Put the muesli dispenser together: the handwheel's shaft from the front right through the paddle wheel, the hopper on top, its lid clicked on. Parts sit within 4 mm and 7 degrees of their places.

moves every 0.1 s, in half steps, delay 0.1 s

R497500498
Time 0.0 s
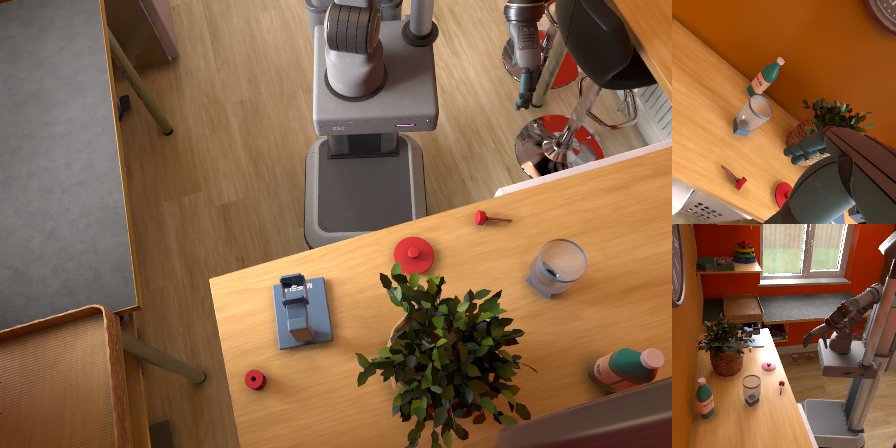C566 R571706409500600500499500400081t513490603i518589604m503590605e510661487

R490496493500502497500t500506501i500494501m500494500
R479494482499504494500t500511501i500489501m500488500
R457486463497508488500t500512501i500488501m500488500
R435480444496514482500t500507500i500495500m500498500
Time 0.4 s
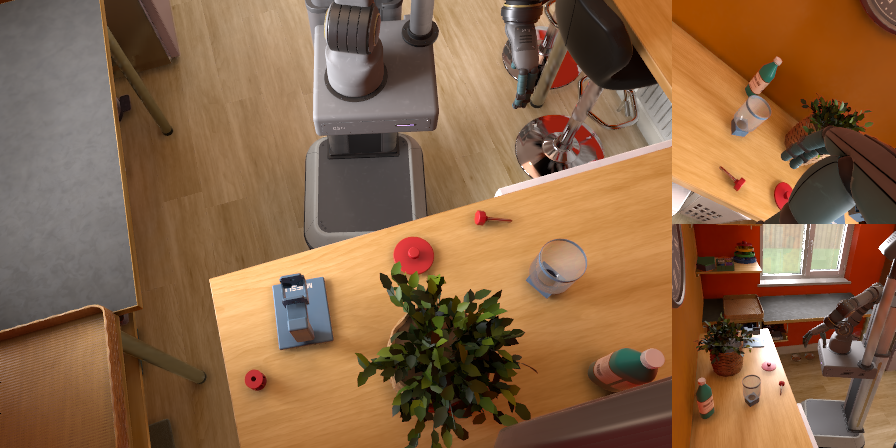C566 R570705407502600500498500400070t513498605i518580606m503581605e510661488

R411476426494520475500t500512501i500493501m500497500
R391474412494524471500t500501500i500499500m500497500
R382476404492524467500t500501500i500498500m500495500
R378478399492526467500i500499499m500496500
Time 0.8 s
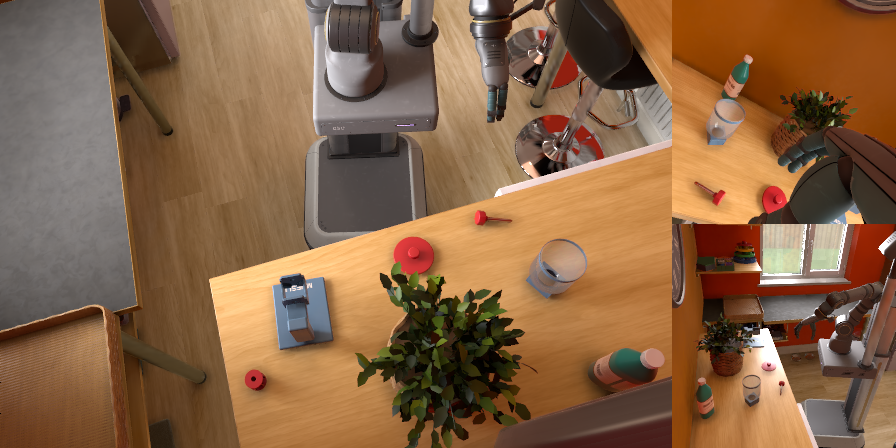C566 R556701395515599496487498401057t513506605i518574606m503576605e506661489

R376480398491526468500t501515499i500492500m500495500
R375484397491526468500t500500499i500500499m500499500
R374488398490526470500t500510499i500493500m500496500
R374494398490526470500t499493500i500503500m500501500
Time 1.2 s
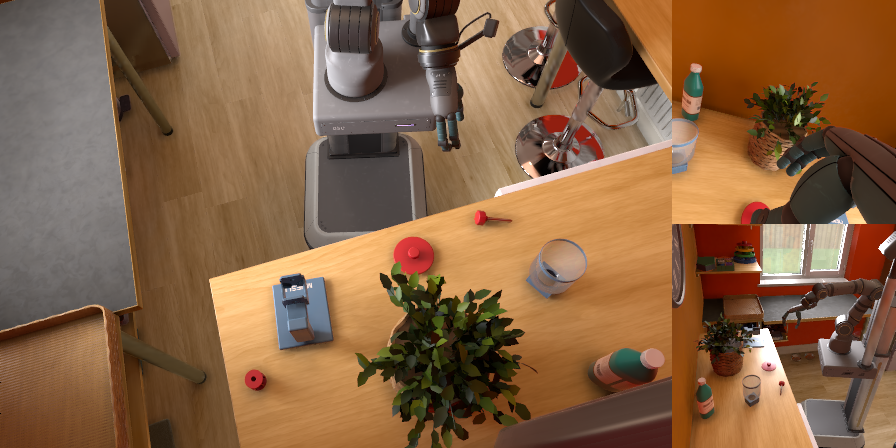C566 R537698379533594488473497404048t513511604i518570605m504572605e503659486

R374498401490526470500
R374502401490526470500t500493500
R374506401489526472500
R374512401490526473500
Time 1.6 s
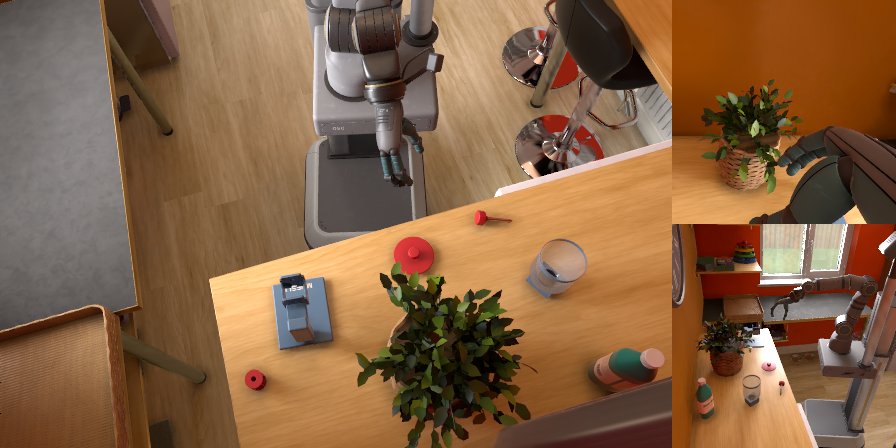C566 R517697362546586478459499409054t512506605i518572606m504573605e500655477

R376518402489526474500
R376522402489528474500
R377528404488528476500
R378534406490526477500
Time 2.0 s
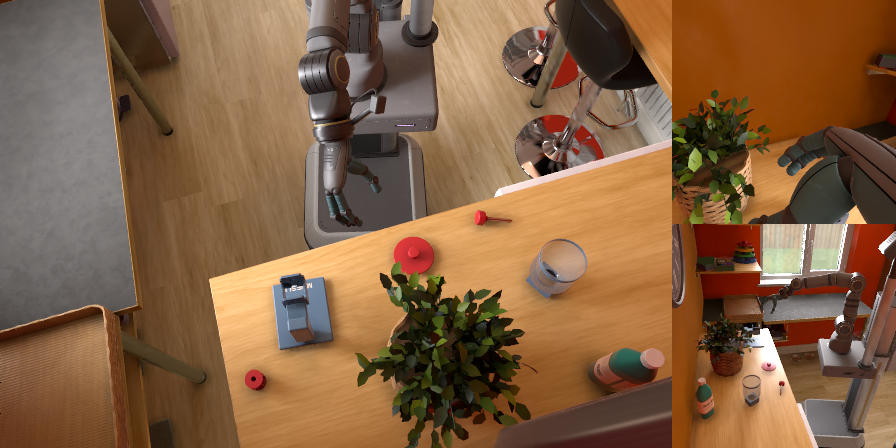C566 R497700345555577466446501416055t513506604i518573606m504573605e495653463

R379540408488526479500
R381546409487526480500
R384554411488526483500
R386562412488526483500
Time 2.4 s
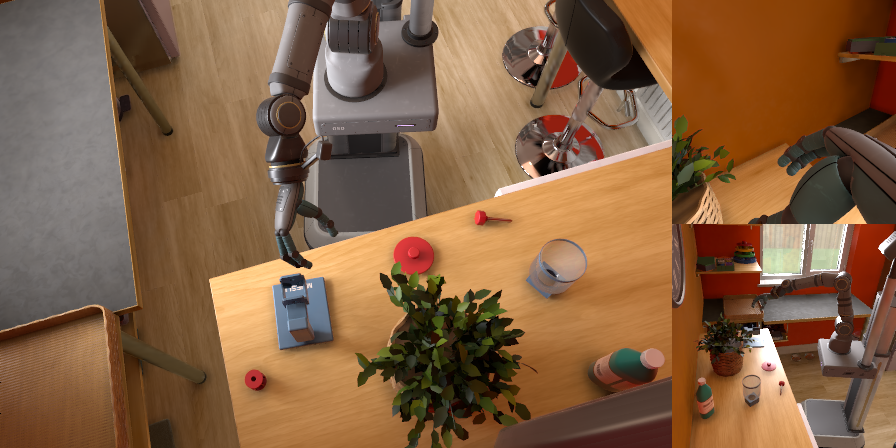C566 R477706330557567454435504424055t513506604i518573606m503573605e492655446

R389570415489524484500
R394576418488524486500
R399584422487524488500
R403594426486524489500
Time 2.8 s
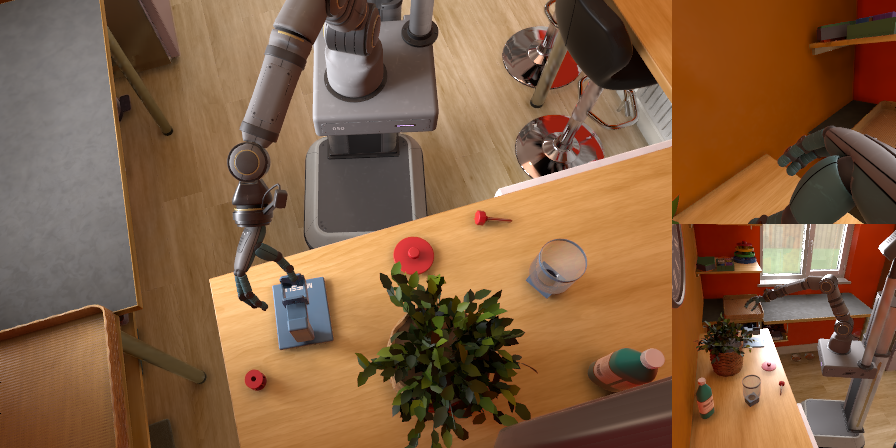C566 R459717316555560442425505434055t513506604i518573606m503573605e484662430

R411604431486522492500
R418612439488522493500
R429622447488520496500
R439630457487520498500
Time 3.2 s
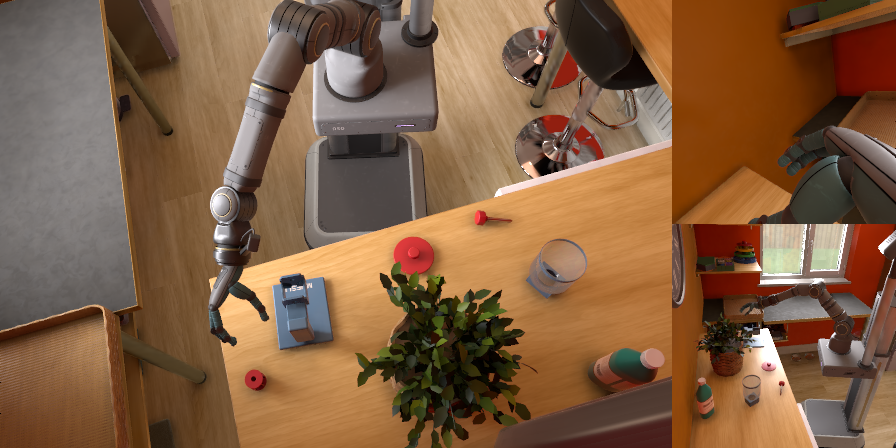C566 R444735305550553432418505443055t513506604i518573606m503573605e474674417

R457634468488518499500
R471630478489516502500
R484610488492512501500
R492584494493510502500
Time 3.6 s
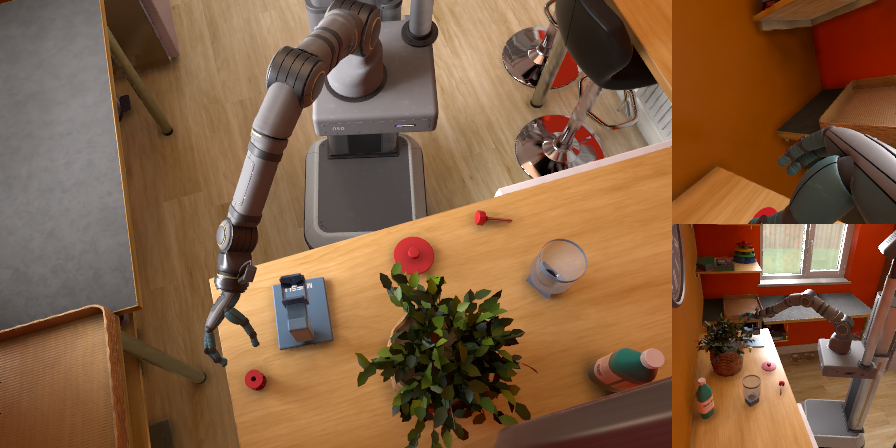C566 R436756299543549424413502451055t513506604i518573606m503573605e471690406

R496552499494506501500
hold
R500508500
hold
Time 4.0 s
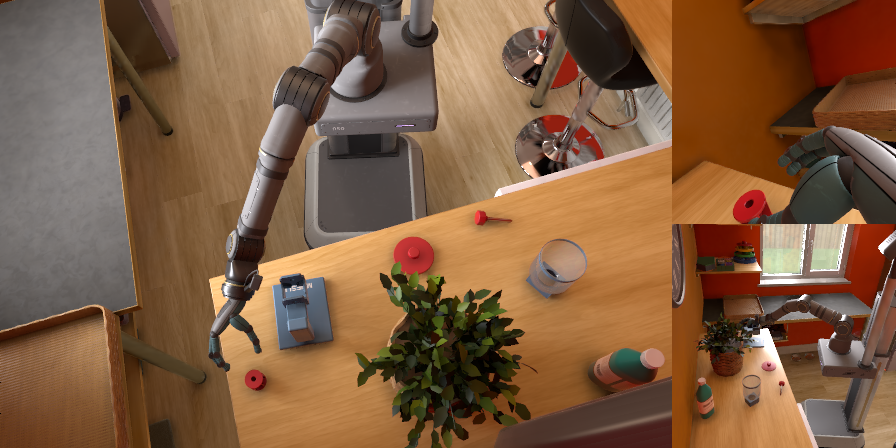C566 R435765299540547422411500454055t513506604i518573606m503573605e472698402

hold
R501508496t500504500i500498500m500497500
R503518492t500505500m500498500
R505534486t501519498i500489499m500494499
R507546480t500502500i500497500m500497500
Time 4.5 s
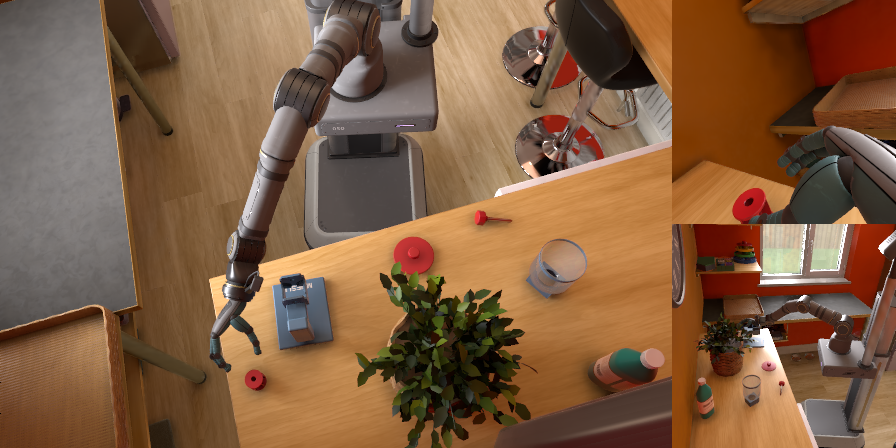C566 R435766298540547421411500454050t513508604i518571606m504571605e472700401

R509546474m500499500
R512540471i500503500
R512526474
R511518478
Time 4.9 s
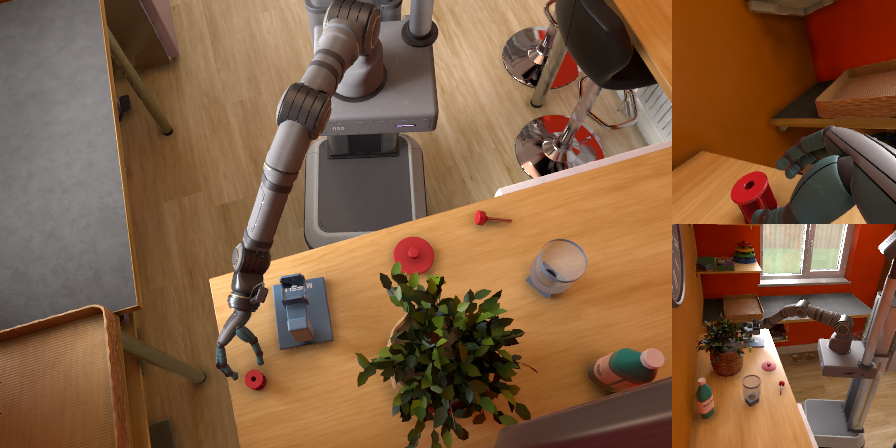C566 R437773295540547422411500454044t513512604i518568605m504569605e472708399

Rt500499500
hold
hold
hold
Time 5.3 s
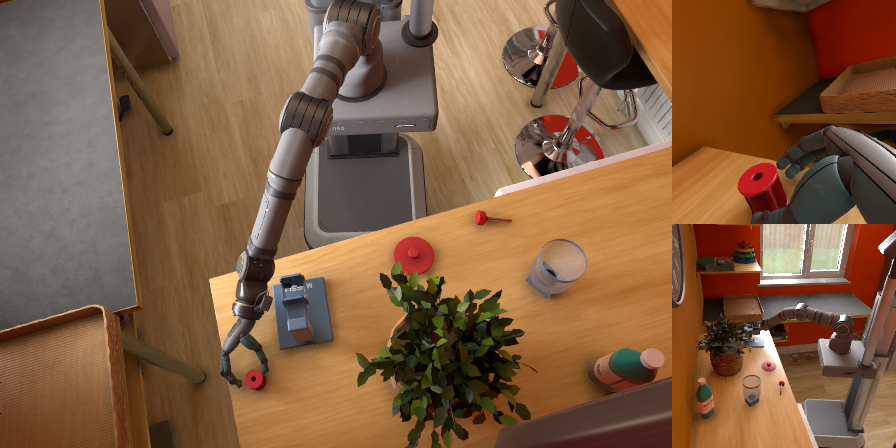C566 R438776292540547421411500454046t513510604i518568605m504569605e473712399

Rt500503500i500497500m500497500
Rt500509500i500492500m500492500
Rt500512500i500488500m500488500
Rt500511500i500488500m500488500
Rt500511500i500488500m500488500
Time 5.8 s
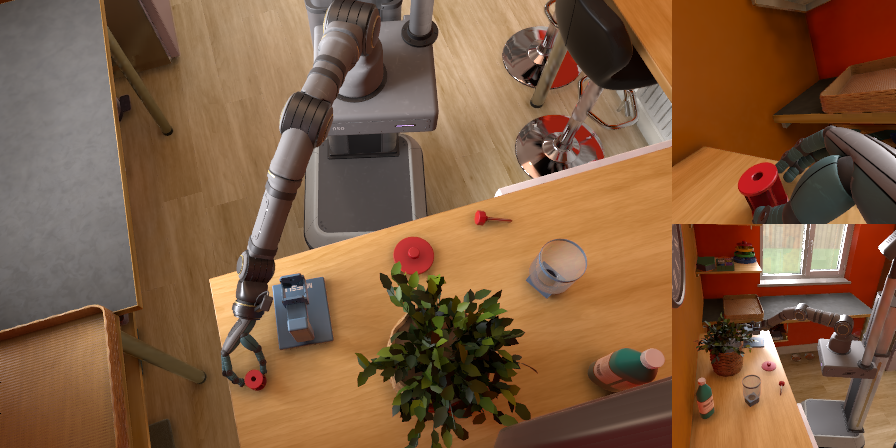C566 R438776292540547421411500454031t513517605i518561605m504561605e473712399

Rt500510500i500495500m500495500
Rt500499500m500495500
Rt500503498i500495498m500499499
Rt501509497i499491497m500497498
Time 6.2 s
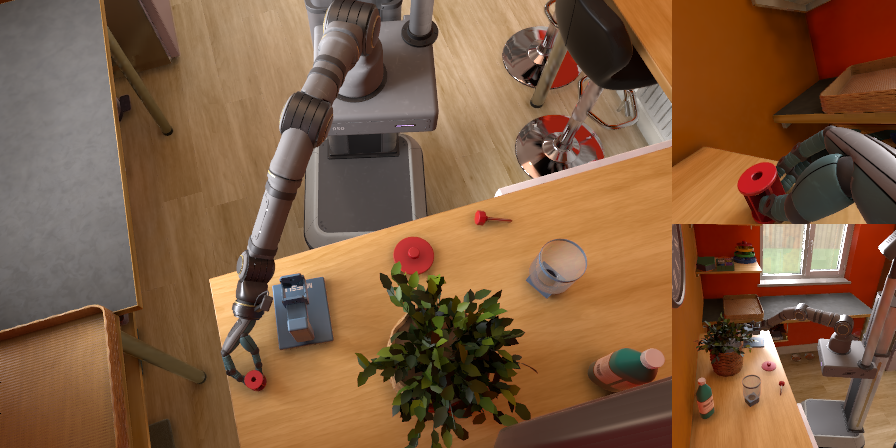C566 R438776292540547421411500454016t513525605i518554606m504552606e473712399

Rt502517495i499489497m500496498
Ri499488496
Rt502516495m500495499
Ri500487495m500495498
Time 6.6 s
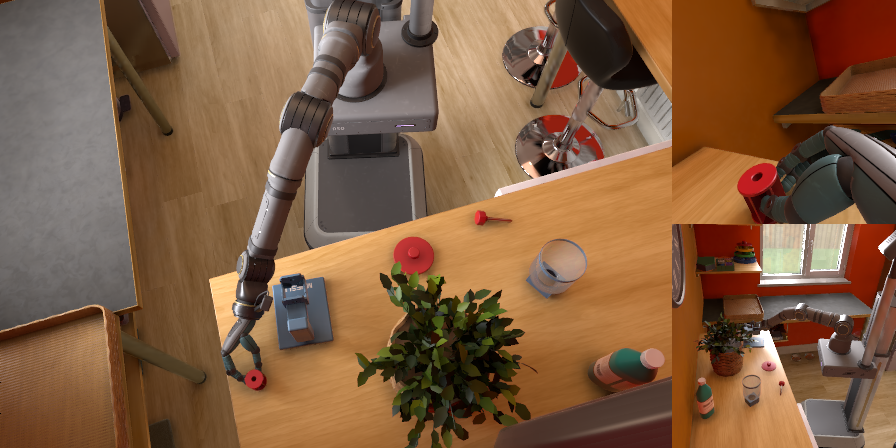C566 R438776292540547421411500454014t512526604i517553606m503552605e473712399

hold
Rt503515495
hold
hold
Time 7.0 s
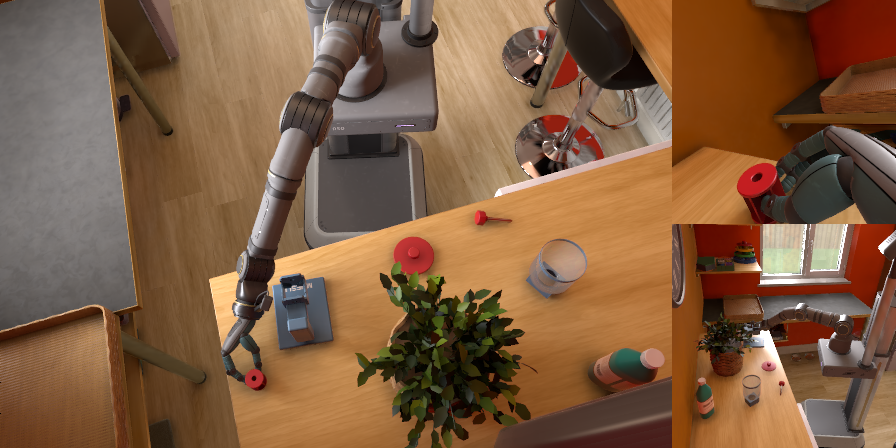C566 R438776292540547421411500454014t512526604i518553606m503551605e473712399

R498492499
R500482497500498503500
R502466497499492512500
R505454496497484520500
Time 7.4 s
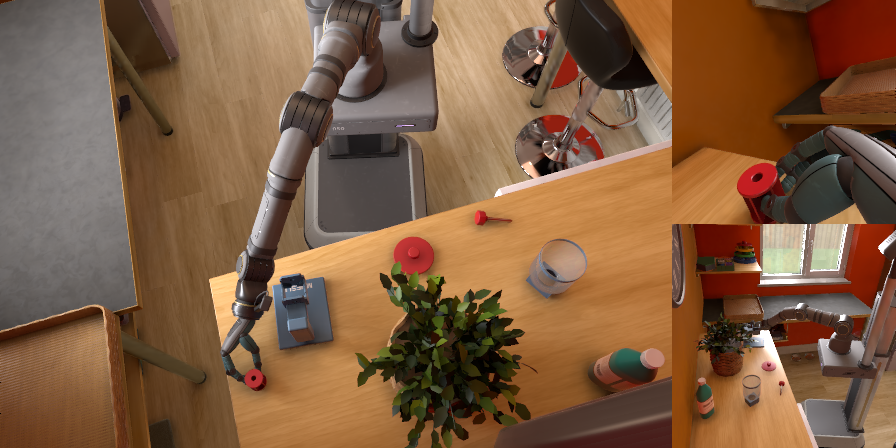C566 R438775292540547422411500454014t512526604i519553606m503551605e473711399

R509442492495474534500
R513434490495466544500
R517428488495460551500
R521428488492456554500
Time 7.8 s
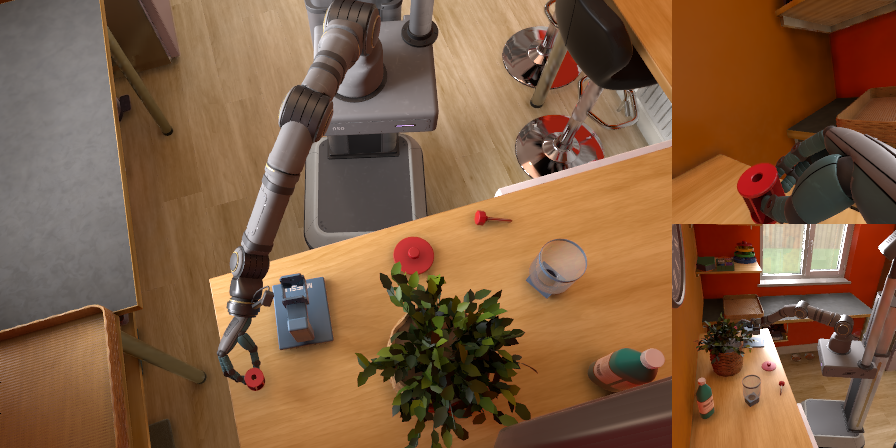C566 R439767291542552426419485444014t512526604i519553606m503551605e473707399

R527428490491456556500
R530430493491454556500
R532432497491456558500
R533434499491456558500
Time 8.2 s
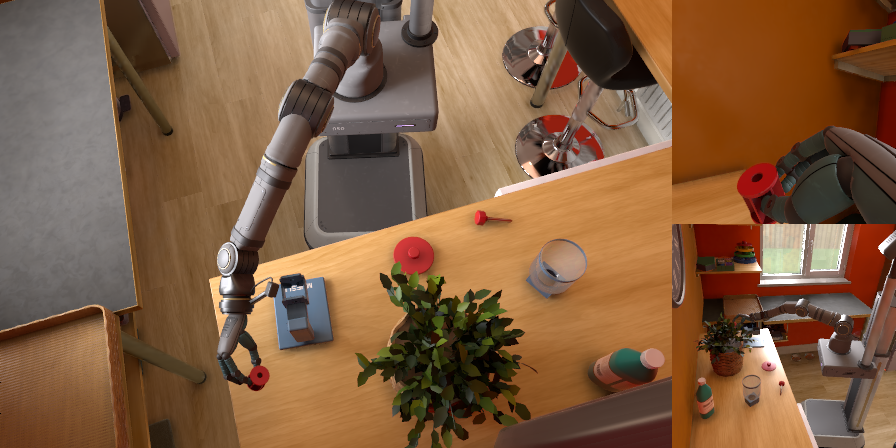C566 R443755289541562433443460428014t512526604i519553606m503551605e474704400

R535440503491456556500
R537442507491454556500t504515495
R536446512489454554500
R537448517489454554500
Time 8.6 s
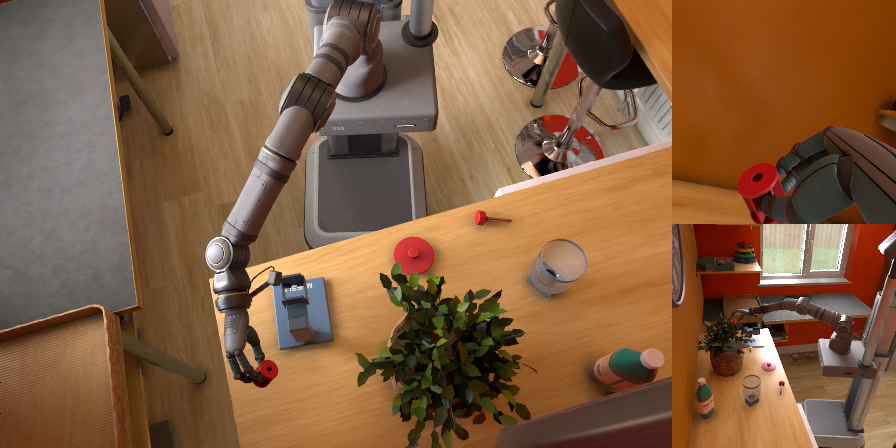C566 R449745290535572440479443420014t512526604i519553606m503551605e475701400

R535452523489454554500
R534458528489452554500i499492497m501493497
R532460531488452553500
R530464537488452553500
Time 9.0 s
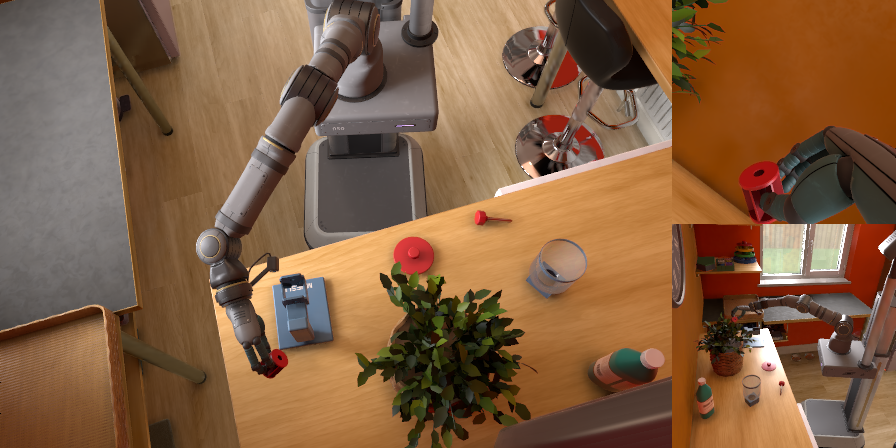C566 R455738293527578443519438424011t514527604i518549604m503551605e476697401

R528468543488452553500
R527472548489450552500
R523476552489448552500
R520480557489448549500
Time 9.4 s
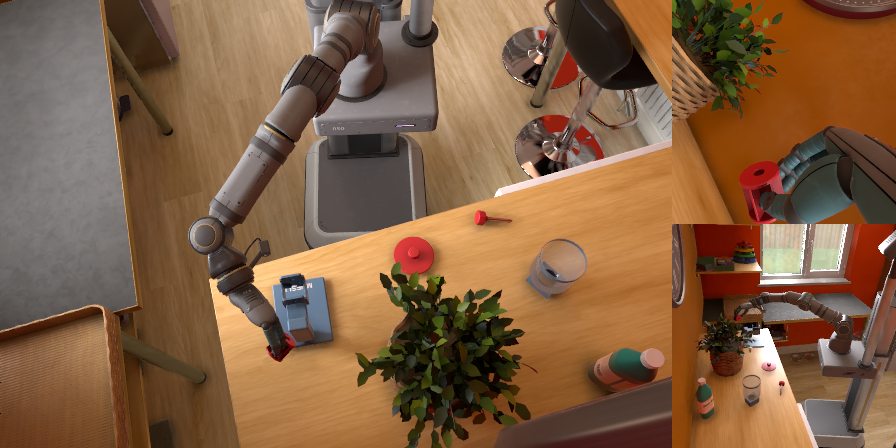C566 R459732300518581444557445439010t515527604i518549604m504551605e477692403

R517484565489448549500t500514496i499492498
R514486568490446547500
R512492574491444546500
R510498577492444544500
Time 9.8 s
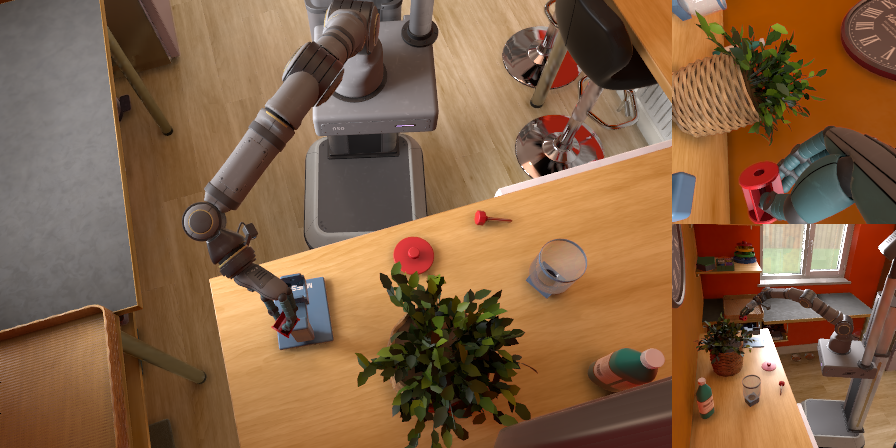C566 R462729310511581442585462463010t514527604i517549605m504551605e479686405

R506508579493444542500
R503516577495444541500
R501524566495448536500
R499530552496456529500
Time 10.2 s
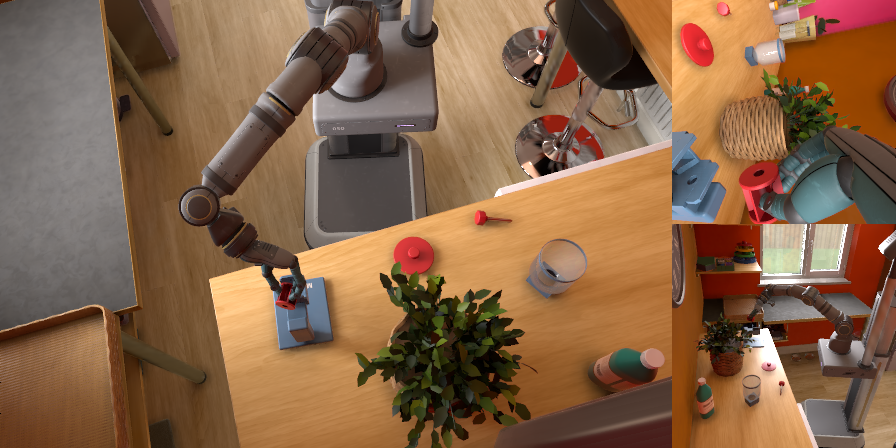C566 R463730322510581442599484494010t514527604i517549605m504551605e481682408

R497528535498466523500t499514495i500493497
R497522520499476514500
hold
hold
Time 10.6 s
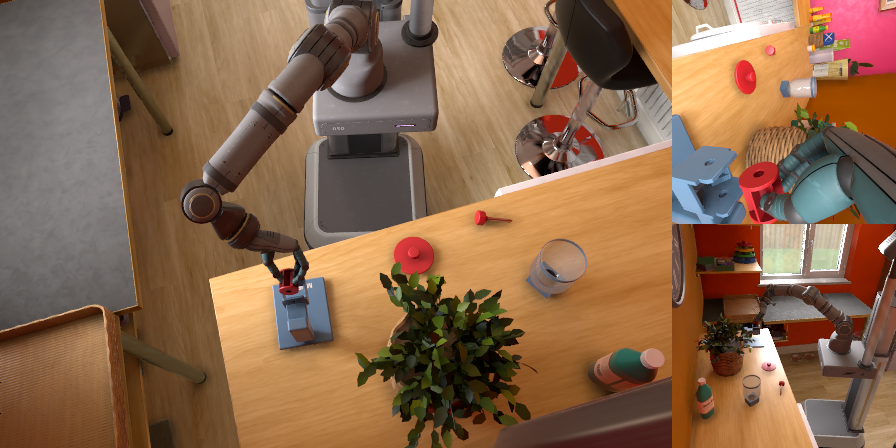C566 R463735329510581442599499516010t513527604i518548605m504551605e482681408

hold
hold
R499500502494498501500
R499500502490494500500
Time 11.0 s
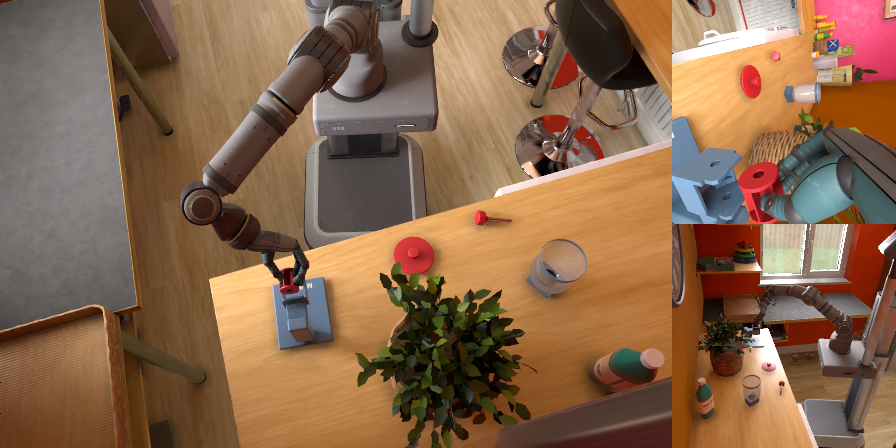C566 R463735330511581442598500519010t513527604i518548604m504551605e482681408

R497500500486492499500
R497500500486492499500
R497508500491494498500e501506496
R499516502496496499500
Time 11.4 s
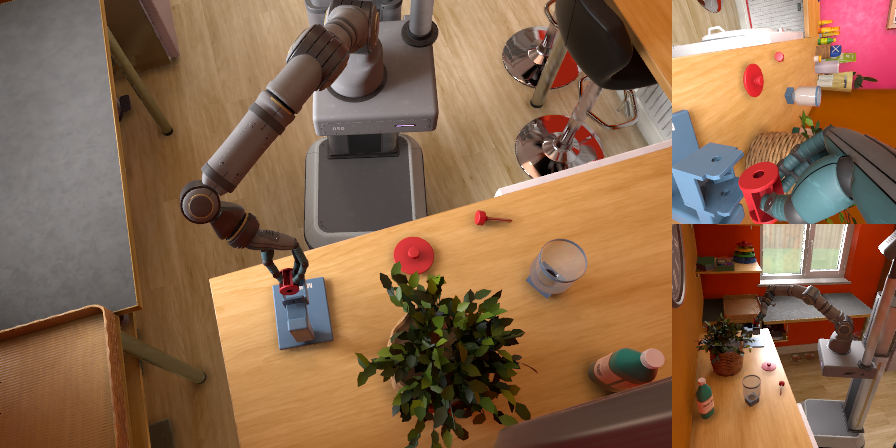C566 R463735330513577437597501522010t513527604i518548604m504551605e482681408

R499520502
R499518502
R498514503
R498510506
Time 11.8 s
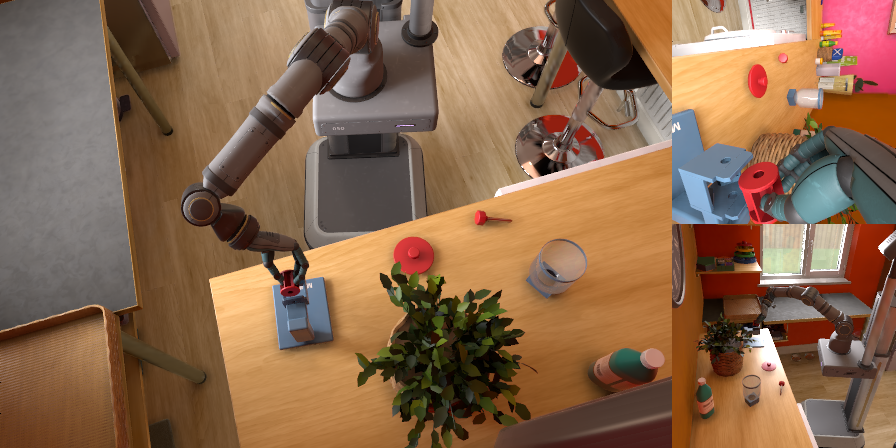C566 R463738330515576436597501524010t513527604i518548604m504551605e482682407

R499508504502500501500
R500506503504500501500
R501504498512500501500
R501504496520500503500i499495498m500493497
